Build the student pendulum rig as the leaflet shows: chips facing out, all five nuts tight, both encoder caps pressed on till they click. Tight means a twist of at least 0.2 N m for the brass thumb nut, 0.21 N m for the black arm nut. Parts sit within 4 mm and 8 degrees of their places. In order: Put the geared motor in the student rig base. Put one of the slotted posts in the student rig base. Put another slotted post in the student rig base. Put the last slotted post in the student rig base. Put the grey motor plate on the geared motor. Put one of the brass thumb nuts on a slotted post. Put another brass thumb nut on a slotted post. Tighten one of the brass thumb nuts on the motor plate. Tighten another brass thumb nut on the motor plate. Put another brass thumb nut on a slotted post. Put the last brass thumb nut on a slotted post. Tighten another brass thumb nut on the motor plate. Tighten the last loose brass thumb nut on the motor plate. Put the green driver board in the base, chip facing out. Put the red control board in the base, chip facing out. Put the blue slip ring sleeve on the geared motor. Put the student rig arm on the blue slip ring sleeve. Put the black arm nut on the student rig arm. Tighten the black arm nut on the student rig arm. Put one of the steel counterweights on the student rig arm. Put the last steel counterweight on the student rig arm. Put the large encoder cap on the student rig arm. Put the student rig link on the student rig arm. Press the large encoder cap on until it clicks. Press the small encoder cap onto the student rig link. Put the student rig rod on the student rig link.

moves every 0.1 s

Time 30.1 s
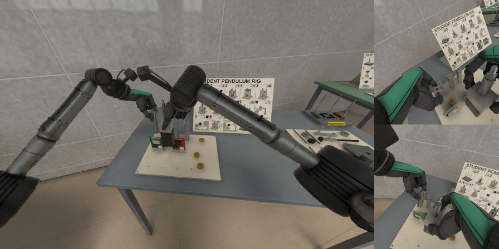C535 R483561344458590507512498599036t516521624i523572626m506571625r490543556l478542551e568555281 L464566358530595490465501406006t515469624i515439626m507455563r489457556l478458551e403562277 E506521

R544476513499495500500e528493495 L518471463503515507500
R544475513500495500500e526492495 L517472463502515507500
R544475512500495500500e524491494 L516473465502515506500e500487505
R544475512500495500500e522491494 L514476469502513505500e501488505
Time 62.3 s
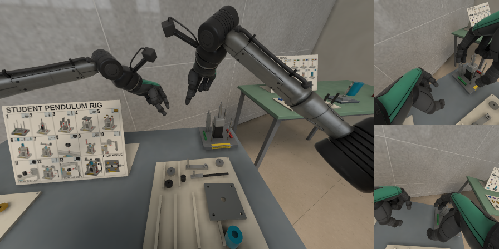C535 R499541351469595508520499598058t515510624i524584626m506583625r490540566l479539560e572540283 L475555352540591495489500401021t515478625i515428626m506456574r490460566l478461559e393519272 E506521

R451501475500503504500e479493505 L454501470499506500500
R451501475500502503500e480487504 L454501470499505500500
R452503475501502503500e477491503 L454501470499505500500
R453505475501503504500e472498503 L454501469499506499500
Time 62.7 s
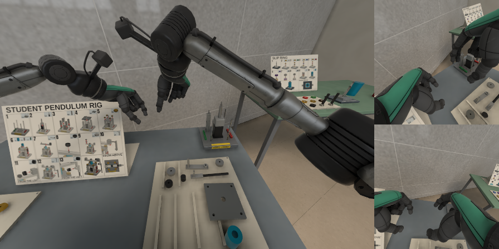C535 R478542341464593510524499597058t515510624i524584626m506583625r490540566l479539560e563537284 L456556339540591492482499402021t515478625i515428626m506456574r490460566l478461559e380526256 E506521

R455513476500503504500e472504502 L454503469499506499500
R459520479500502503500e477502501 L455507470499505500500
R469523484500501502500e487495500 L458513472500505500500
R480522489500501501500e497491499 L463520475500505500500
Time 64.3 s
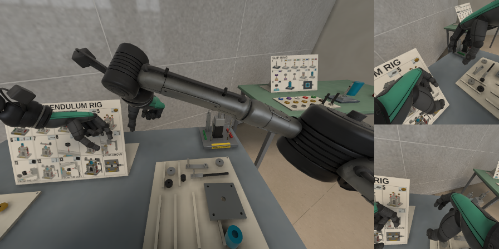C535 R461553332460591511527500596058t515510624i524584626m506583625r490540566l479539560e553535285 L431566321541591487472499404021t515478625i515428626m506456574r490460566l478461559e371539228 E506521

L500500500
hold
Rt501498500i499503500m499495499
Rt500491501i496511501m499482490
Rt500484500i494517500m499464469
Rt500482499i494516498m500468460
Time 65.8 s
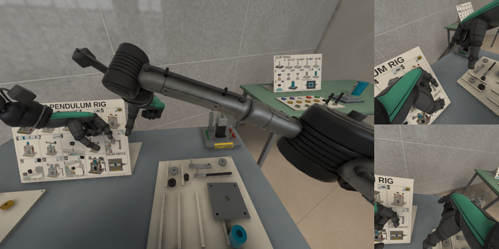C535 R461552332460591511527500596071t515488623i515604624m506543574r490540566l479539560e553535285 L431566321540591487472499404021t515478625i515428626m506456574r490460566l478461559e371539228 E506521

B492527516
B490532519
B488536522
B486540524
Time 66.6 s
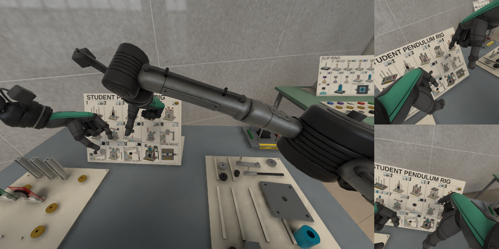C535 R461553332460591511527500596071t515488623i515604624m506543574r490540566l479539560e553535285 L431567321541591487472499404021t515478625i515428626m506456574r490460566l478461559e371539228 E506521

B483551531
B483550530
B483549529
B484547528
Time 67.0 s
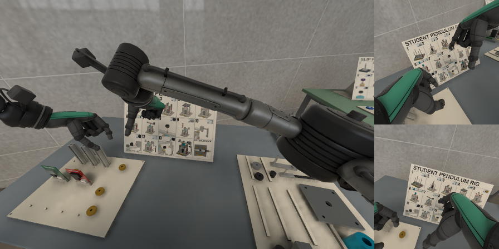C535 R461553332461591511527500596071t515488623i515604624m506543574r490540566l479539560e554535285 L431567321541590487472499404021t515478625i515428626m506456574r490460566l478461559e372539228 E506521

B485544526
B486540524
B488536522
B490531519
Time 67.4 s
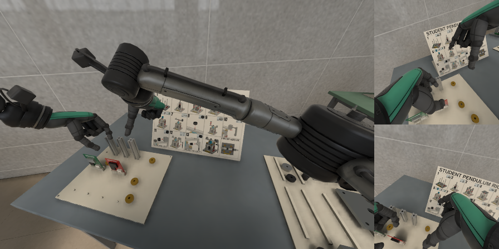C535 R461553332461591512527500596071t515488623i515604624m506543574r490540566l479539560e554535285 L431567321541590487472499404021t515478625i515428626m506456574r490460566l478461559e372539228 E506521

B491526516
B493521513
B496515509
B498508505
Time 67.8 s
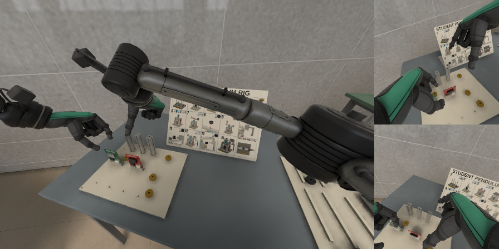C535 R461553332461591512527500596071t515488623i515604624m506543574r490540566l479539560e554535285 L431567322541590488472499404021t515478625i515428626m506456574r490460566l478461559e372539228 E506521

hold
hold
hold
hold
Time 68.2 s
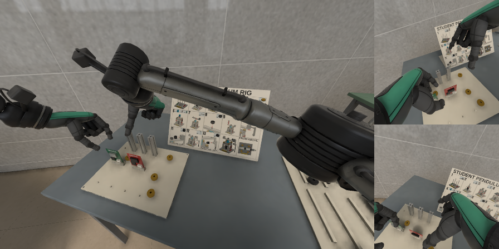C535 R461552332460591512527500596071t515488623i515604624m506543574r490540566l479539560e553535285 L431566321541591487472499404021t515478625i515428626m506456574r490460566l478461559e371539228 E506521

hold
R500507508t500505501i499495501 L501501513
R501515516t500510501i499490501 L503501527
R501523523500500501500t500513501i500488500 L505502541
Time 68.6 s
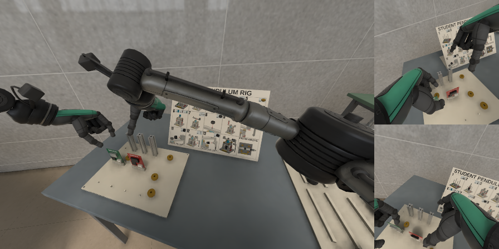C535 R461556335461591512527500596062t515493624i515598626m506543574r490540566l479539560e553536285 L431567327541590487472499404021t515478625i515428626m506456574r490460566l478461559e372537233 E506521

R500527527t500513500 L504503549
R500525525t500512500i500492499e498504500 L504504553501500500500
R500519519t500513500i500488500e500496500 L504506551
R500509510t500513500i500486500e501495500 L504512537
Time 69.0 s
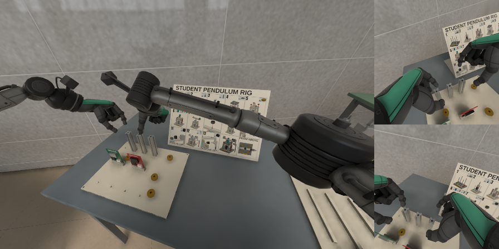C535 R461566345460591511527500596039t515509624i515584625m506543574r490540566l479539560e552538285 L433569348541590487471499404021t515478625i515428626m506456574r490460566l478461559e378531252 E506521

Rt500511500i500488500 L502518521
Rt500502500i500497500 L500513508
R500499499t501512498i501487498m500500498r500500498l500501498 L500504502
Rt500501500i500498500m500500501r500500499l500501500
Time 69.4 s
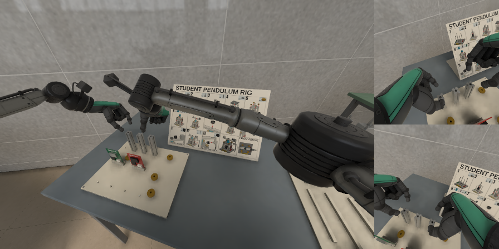C535 R461566346460591512527500596023t515520624i515573625m506543573r490540566l479539559e552538285 L434574354541590487472499404021t515478625i515428626m506456574r490460566l478461559e380531256 E506521

Ri500499500m500500501
Rt501510498i501490498m500500499r500500499l500500499 L500502500
Rt500500501i500501500m500501500r500500501l500499500 L499511499
Rt500499501 L499521498
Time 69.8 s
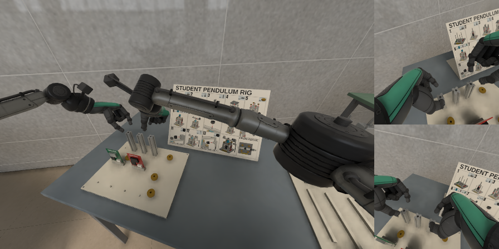C535 R461566346460591512527500596012t516527623i516565624m506543573r490540565l479539559e552538285 L433576354541591488472500404021t515478625i515428626m506456574r490460566l478461559e380532256 E506521

L500524498499501500500
Rt500498500m500500501 L501522499e501501502
L500519500500500500500
L500516500
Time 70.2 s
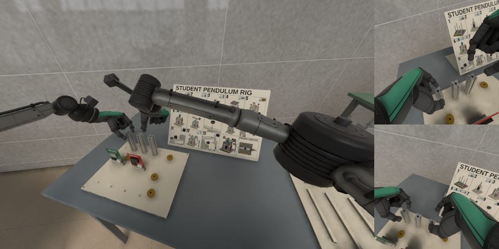C535 R461566346460591512527500596021t515522625i516572625m506544574r490540566l478539559e552538285 L434585353541590487471499404021t515478625i515428626m506456574r490460566l478461559e380533257 E506521

L500510499
hold
L500500500
Lt500496500i500505500
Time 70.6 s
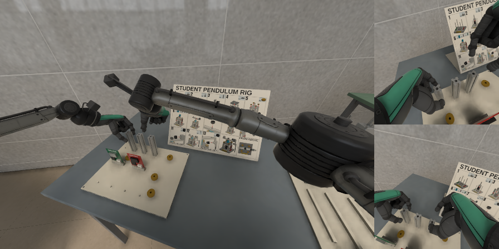C535 R461566346460591512527500596021t515522625i515572625m506544574r490540566l478539559e552538285 L434588353541590487471499404021t515478625i515428626m506456574r490460566l478461559e380534257 E506521

Lt500494500i500507500
Lt500494500i500507500
Lt500494499i500508499
L500499500t500495500i500508500
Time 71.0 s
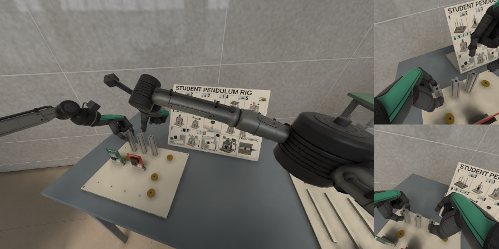C535 R461566346460591512527500596021t515522625i515572625m506544574r490540566l478539559e552538285 L434588353541590487471499404009t515471624i515437626m506456574r490460566l478461559e380534257 E506521

Lt500496500i500507500
Lt500499500i500503499
Lt501492497i502508496m500500498r500500499l501500499
Lt501486495i502513494m500500497r500500497l501500497
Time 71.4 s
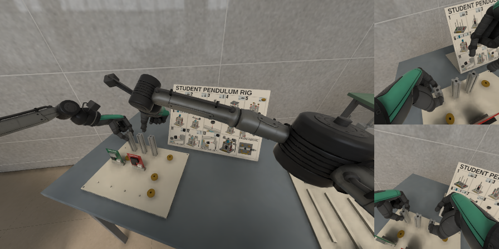C535 R461566346460591512527500596021t515522625i515572625m506544574r490540566l478539559e552538285 L434588353541590487471499404007t515471624i516440625m506456573r490460565l479461559e380534257 E506521

Lt502484495i503514495m500500497
Lm500500497r500500497l501500497
Lm500500497r500500497
Li501514495m500500497l500500498
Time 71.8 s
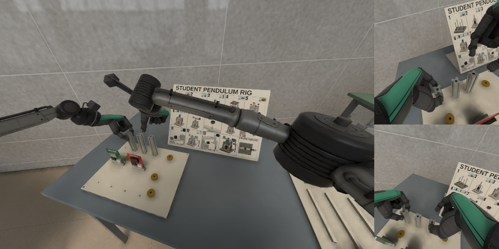C535 R461566346460591512527500596021t515522625i515572625m506544574r490540566l478539559e552538285 L434588353541590487471499404006t515470624i517440625m506456569r490460561l479461555e380534257 E506521

Lm500500497r500500497l500500498
L500498500
L500495500m500500497r500499497l500499498
L500490500
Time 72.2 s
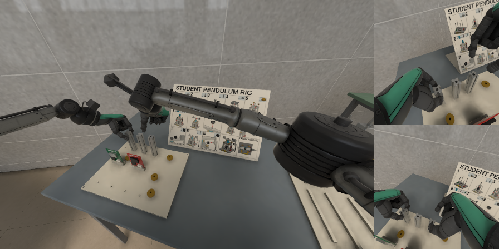C535 R461566346460591512527500596021t515522625i515572625m506544574r490540566l478539559e552538285 L434587353541590487471499404007t515470624i516440625m506456566r490460558l479460553e380534257 E506521

L500486499m500500497l500499498
L500483499
L500481500m500499498r500499499l500499499
L500482500
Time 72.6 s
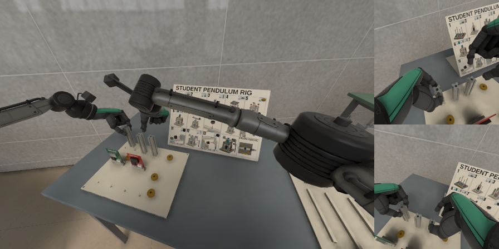C535 R461566346460591512527500596021t515522625i515572625m506544574r490540566l478539559e552538285 L433580353541590487471499404007t515470624i516440625m506455563r490459557l478459551e380533256 E506521

L500488500
Lr499498499
hold
hold
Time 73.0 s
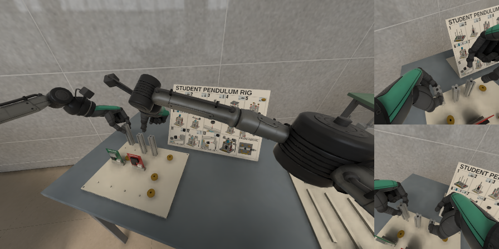C535 R461566346460591512527500596021t515522625i515572625m506544574r490540566l478539559e552538285 L433578353541590487471499404007t515470624i516440625m506455563r490457556l478459551e380532256 E506521

R500506501
R500512502501499500500
R500516502
R500515501
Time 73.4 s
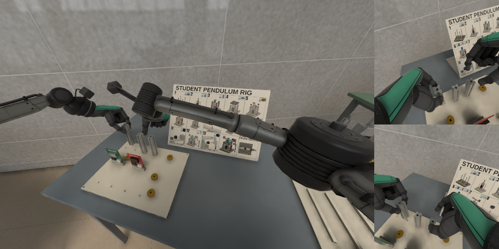C535 R461572347460591512526499596021t515522625i515572625m506544574r490540566l478539559e553540285 L433578353541590487471499404007t515470624i516440625m506455563r489457556l478459551e380532256 E506521

R500510500
hold
hold
hold
hold
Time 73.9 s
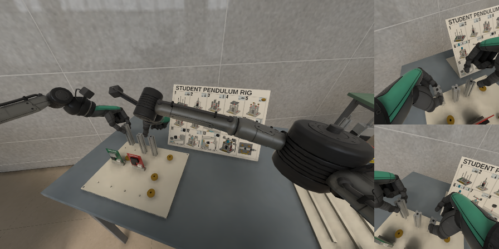C535 R461573347460591512527499596021t515522625i515572625m506544574r490540566l478539559e553542285 L433578353541590487471499404007t515470624i516440625m506455563r489457556l478459551e380532256 E506521

R500510499500500501500
R501520499
R501523500
R501519500e502506499
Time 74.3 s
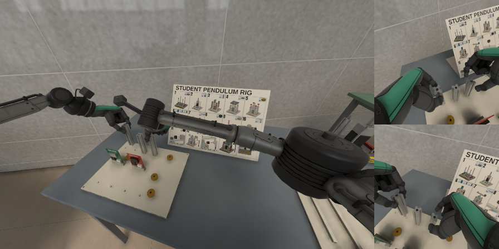C535 R461581347459590512526499596021t515522625i515572625m506544574r490540566l478539559e554545284 L433578353541590487471499404007t515470624i516440625m506455563r489457556l478459551e380532256 E506521

R500517500
R500515500
R500510499
hold
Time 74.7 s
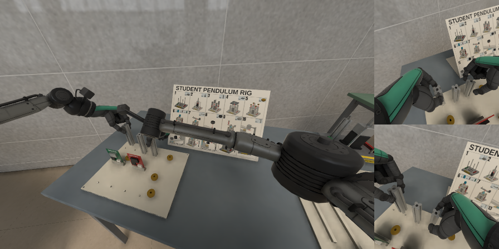C535 R461587347459590512526499596021t515522625i515572625m506544574r490540566l478539559e554548284 L433578353541590487471499404007t515470624i516440625m506455563r489457556l478459551e380532256 E506521

hold
R500499500t500504500i500499501
Rt500506500i500497501
Rt500506500i500496500
Rt500505500i500494500
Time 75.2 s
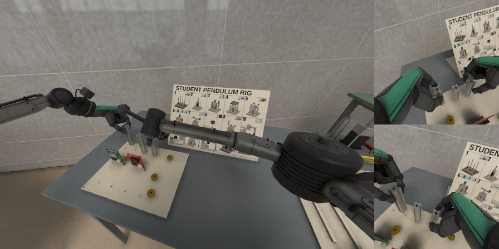C535 R461587347459590512526499596015t515527625i516570626m506544574r490540566l478539559e554548284 L433578353541590487471499404007t515470624i516440625m506455563r489457556l478459551e380532256 E506521

Rt500505500i500494500
Rt500504500i500495500
Rt500504500i500494500
Rt500502500i500494500
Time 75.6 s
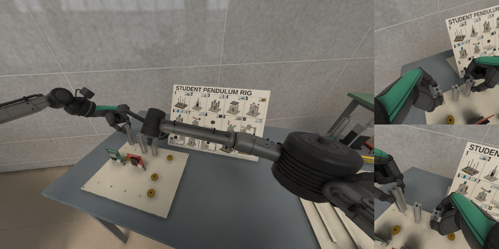C535 R461587347459590512526499596008t515531625i516564626m506544574r490540566l478539559e554548284 L433578353541590487471499404007t515470624i516440625m506455563r489457556l478459551e380532256 E506521

Rt500504499i500495499
Rt500511496i501491496m500500497r500500498l500501498
Rt501517494i502486494r500500497l501500497
Ri503485495m500500497r500500497l501501497
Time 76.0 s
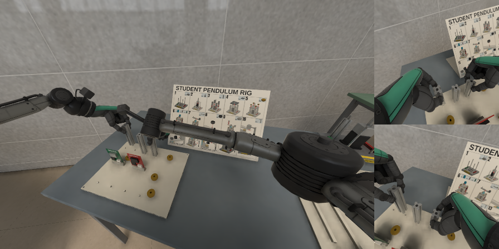C535 R461587347459590512526499596006t515532624i515562625m506544572r490540564l479539558e554548284 L433578353541590487471499404007t515470624i516440625m506455563r489457556l478459551e380532256 E506521

Rm500500497r500500497l501501497
Rm500500497r500500497
Rm500500497r500500497l500500498
Rm500500497r500500497l500500498
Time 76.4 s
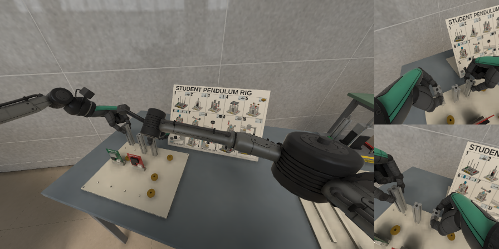C535 R461587347459590512526499596005t515533624i516562626m506544569r490540561l479540555e554548284 L433578353541590487471499404007t515470624i516440625m506455563r489457556l478459551e380532256 E506521

R500498500
R500494499t503514495m500500497r500501497l500501498
R500490499
R500486500t503514496m500500497l500501498
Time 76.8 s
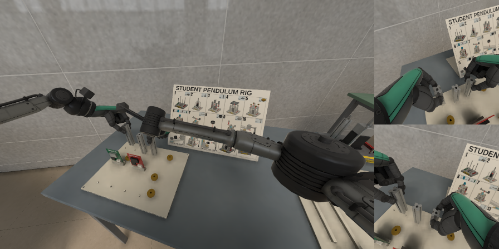C535 R461585347459590512527499596005t515533624i516562626m506544565r491541557l479541552e554547284 L433578353541590487471499404007t515470624i516440625m506455563r489457556l478459551e380532256 E506521

R500483500r499501499l500501499
R501481499
R501482499
R500488500t502515495m500501499r500502499
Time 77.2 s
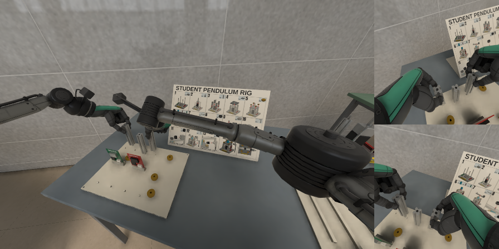C535 R461577347459590512527499596005t516533624i517562626m506544564r490541556l478542551e554544284 L433578353541590487471499404007t515470624i516440625m506455563r489457556l478459551e380532256 E506521

hold
hold
hold
R512496500e513496500 L503487499
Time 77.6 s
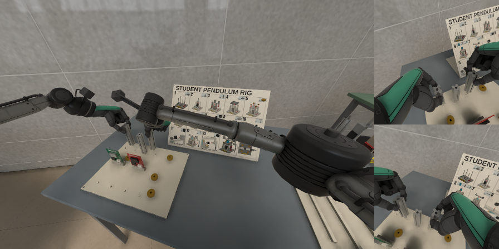C535 R462576347459590512526499596006t516533624i517562626m506545563r490543556l478542551e553544284 L433578353541590487471499404007t515470624i516440625m506455563r489457556l478459551e380532256 E506521

R526492500500499500500e526495500 L507473498
R539487500e537496498 L511460497501501501500
R546485500500498501500e543497495 L514454496
R551484501e545497491 L518450496500502501500
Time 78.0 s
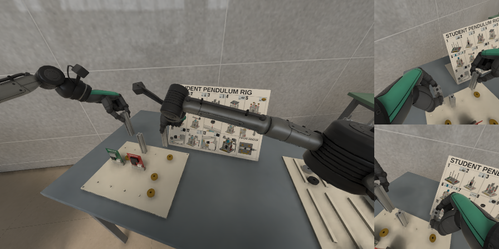C535 R478571347458590512525499597006t516533624i516562626m506545563r490543556l478542551e568542283 L438561352540591487470500404007t515470624i516440625m506455563r489457556l478459551e380529257 E506521

R552484502500498500500e544497488 L523452494500503502500
R552485501e542496486 L533460492501503502500
R552484501499498500500e541497484 L542470490501503503500
R552483501499498500500e539496481 L549480488501504503500e512484512
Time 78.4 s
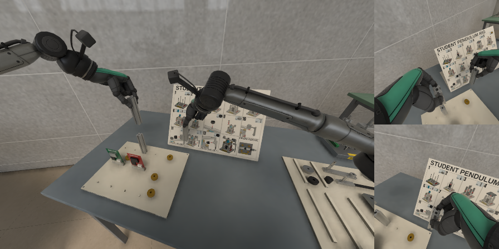C535 R501564348458590511523499597006t516533624i516562626m506545563r490543556l478542551e586540278 L453546349536593487466499406007t515470624i516440625m506455563r489457556l478459551e384522261 E506521

R553483502500498500500e536496479 L552488487502505503500e514484513
R552484501500498500500e534496478 L553494486502504503500e515485514
R552485501499498500500e531497478 L553498486501504503500e518486516
R552483502499498500500e528497477 L554499487501504503500t503484495
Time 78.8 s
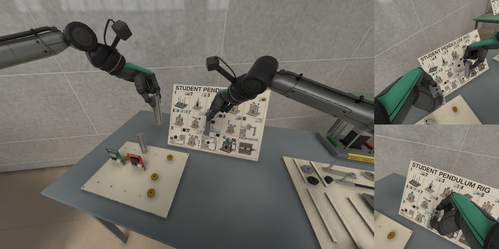C535 R523558348458590509520499598006t516533624i516562626m506545563r490543556l478542551e601539268 L475544344530594486460500408007t515470624i516440625m506455563r489457556l478459551e390515267 E506521

R552483502500498500500e525496477 L554499487502505503500
R552483501500498500500e523496477 L553499486502505503500
R552484501500498500500e520497478 L553499486502504503500
R552483502500498500500e516496481 L553498486502504503500
